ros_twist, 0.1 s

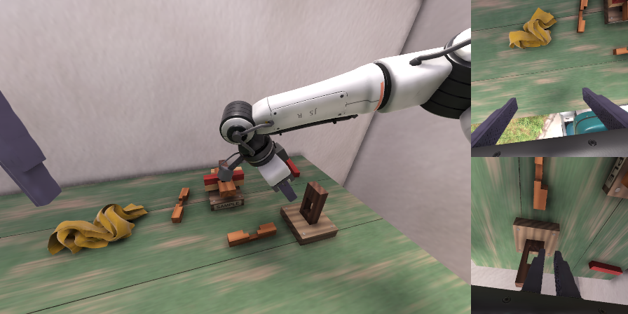R 436 -245 105, 5 -57 -82, 100 3 4, 18. L 340 220 283, 0 0 -100, 0 -100 0, 128. Base. Camera 157 -22 402, 84 -22 -49, -25 -97 0

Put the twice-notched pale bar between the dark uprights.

right_twist: {linear: {x: 0.240, y: 0.050, z: -0.025}, angular: {x: 1.13, y: -0.24, z: 0.19}}
right_gripper: {position: 0.044}
left_twist: {linear: {x: 0.000, y: 0.000, z: 0.000}, angular: {x: 0.00, y: 0.00, z: 0.00}}
left_gripper: {position: 0.128}
cmd_vel: {linear: {x: 0.000, y: 0.000}, angular: {z: 0.00}}
